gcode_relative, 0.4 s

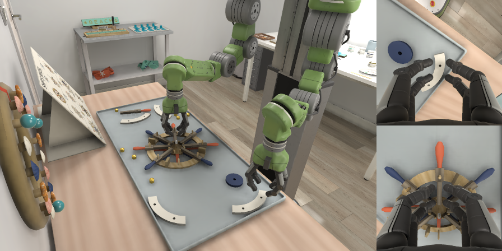R 478 -52 52, 0 0 -100, -93 36 0, 15, tips 18 -15 147, 18 16 146, -18 15 147, -18 -16 147. L 386 345 56, 0 0 -100, -50 86 0, 25, tips 19 20 146, 18 -20 146, -18 -21 147, -18 20 147. Base. Camera 881 723 630, -43 -72 -54, -87 50 3

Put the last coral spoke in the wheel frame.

T1 G91 G1 X9.3 Y-43.8 Z15.5 A0.0 B0.1 C15.2 S26.8
T1 M100 (thumb) 0.0 -2.6 0.0
T1 M100 (index) 0.0 1.1 0.0
T1 M100 (middle) 0.0 3.7 0.1
T1 M100 (ring) 0.0 -2.5 0.0
T2 G91 G1 X0.0 Y0.0 Z0.0 A0.0 B0.0 C0.0 S24.4
